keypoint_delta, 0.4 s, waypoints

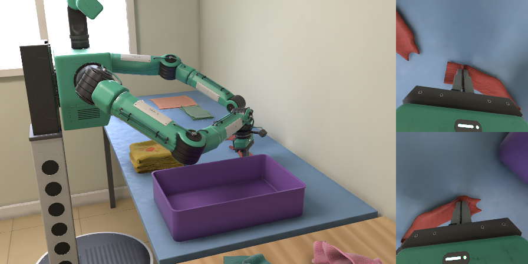R 192 725 1591, 12 99 -5, -41 0 -91, 2. L 181 725 1790, 11 99 7, 53 0 -85, 3. Base. Camera 740, -1 34 94, 100 2 0

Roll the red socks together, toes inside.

R501500500496500496500500504 L500498502498500504502500496 B500500500
